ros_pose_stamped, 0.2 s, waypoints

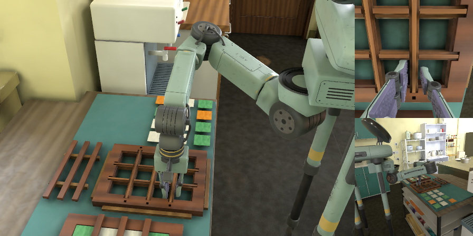R 538 149 801, 0 0 -100, -100 -7 0, 21. Base. Camera 401 808 1557, 15 -79 -60, -98 -18 0
pose: {position: {x: 0.5377, y: 0.1493, z: 0.8014}, orientation: {x: 0.731, y: -0.682, z: 0.001, w: 0.001}}
gripper: {position: 0.0213}
base: {forward: 0.0000, left: 0.0000, turn_left: 0.000}

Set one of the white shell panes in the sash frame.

pose: {position: {x: 0.5379, y: 0.1483, z: 0.8144}, orientation: {x: 0.731, y: -0.682, z: 0.001, w: 0.001}}
gripper: {position: 0.0594}
base: {forward: 0.0001, left: -0.0001, turn_left: 0.000}
